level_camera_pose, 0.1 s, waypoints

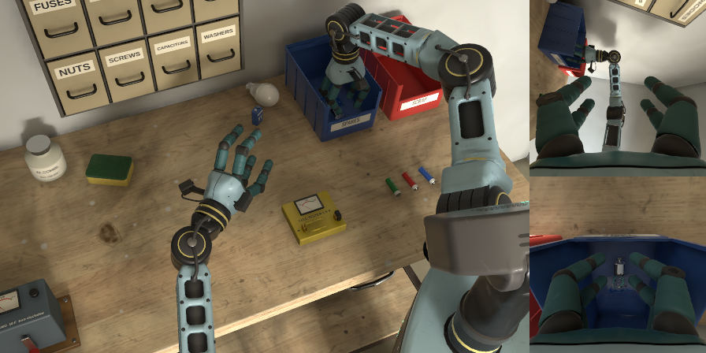R 195 984 996, 9 99 -5, -93 6 -37, 31, tips 19 -23 131, 19 23 131, -19 23 131, -19 -24 131. L -17 797 684, 45 -13 88, -25 -97 -1, 69, tips 19 43 131, 19 -43 131, -19 -43 131, -19 43 131. Camera 1060, 0 79 62, 100 -1 0
R549746499509599495407506463031t500500500i500500500m500500500r500500500 L496699421545487588475403499069t500500500i500500500m500500500r500500500

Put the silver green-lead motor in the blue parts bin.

R549724499509599495407507463030t500499500 L496699421545486588473404498069t500500499
